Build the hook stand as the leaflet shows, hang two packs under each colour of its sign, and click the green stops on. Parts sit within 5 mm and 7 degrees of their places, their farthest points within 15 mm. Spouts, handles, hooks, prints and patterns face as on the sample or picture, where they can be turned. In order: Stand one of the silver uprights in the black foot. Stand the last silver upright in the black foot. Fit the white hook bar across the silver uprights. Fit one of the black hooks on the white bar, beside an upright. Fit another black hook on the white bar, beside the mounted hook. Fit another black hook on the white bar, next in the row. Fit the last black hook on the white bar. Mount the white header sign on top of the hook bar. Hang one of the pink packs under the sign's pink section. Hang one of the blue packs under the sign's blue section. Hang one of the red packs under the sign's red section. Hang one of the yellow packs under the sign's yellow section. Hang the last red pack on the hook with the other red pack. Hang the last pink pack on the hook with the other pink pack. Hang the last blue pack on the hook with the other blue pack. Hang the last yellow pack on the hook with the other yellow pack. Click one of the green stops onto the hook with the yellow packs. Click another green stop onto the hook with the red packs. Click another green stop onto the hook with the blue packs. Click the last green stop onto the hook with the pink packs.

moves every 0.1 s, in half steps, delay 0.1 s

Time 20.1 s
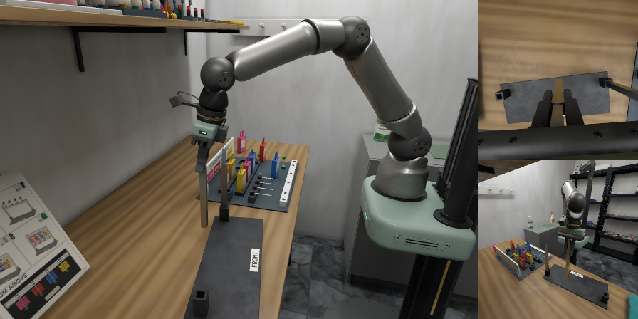C522 R478581430479598503513500599016e571505465

R504504392500498498500
R504504392
R504504390
R504504392500498500500
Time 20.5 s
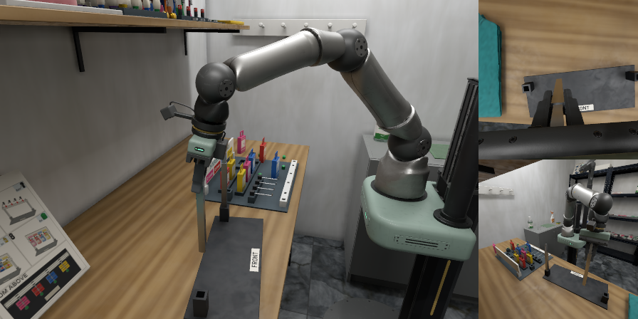C522 R480582403480598503512500599016e566512453

R504508400
R505510412498498500500
R503508437
R501506463
